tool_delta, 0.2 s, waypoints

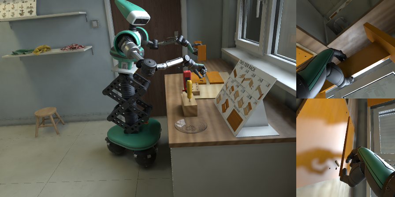R 389 500 1653, 50 79 -35, 58 0 81, 9, tips 17 30 107, 18 64 108, 7 44 74, -10 40 66, -21 39 60. L 469 346 2110, 100 -1 -1, -1 -100 -1, 54, tips 16 -12 124, 24 -81 125, 6 -81 125, -10 -43 56, -22 -42 51. Base. Camera 1291, -3 36 93, 100 9 0

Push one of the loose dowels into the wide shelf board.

R502500501500500500498t500501499i500499500m500500500r500500500l501500500 L500501500500500500485t501471495i498517498m500516496r500501500l501500500 B500500500
